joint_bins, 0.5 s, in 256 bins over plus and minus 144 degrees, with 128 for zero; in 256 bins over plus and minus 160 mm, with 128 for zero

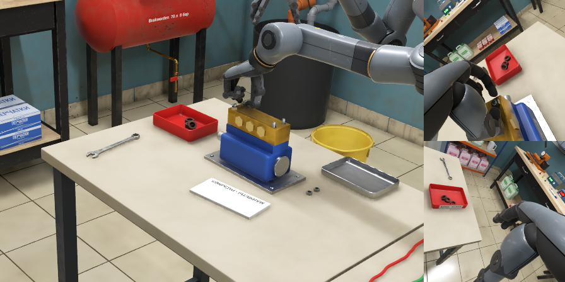R joints 9 10 -18 135 -1 -106 22, 480 -174 263, 0 0 -100, 100 0 0, 96, tips 17 -13 122, 29 106 123, 6 107 125, -18 107 121. L joints 31 59 -46 111 55 -52 13, 569 166 142, -2 0 -100, -77 64 1, 9, tips 17 -28 107, 25 -64 109, 6 -43 72, -13 -41 64. Torso joints 739. Base. Camera 635 1745 787, 0 -90 -43, -100 -3 5

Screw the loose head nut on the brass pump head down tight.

128 128 128 128 128 128 128 255 128 128 128 128 128 128 128 128 128 128 128 128 124 114 128 128 95 100 176 2 128 124 129 127 136 128 128 128 130 128 128 129 128 128 128 128
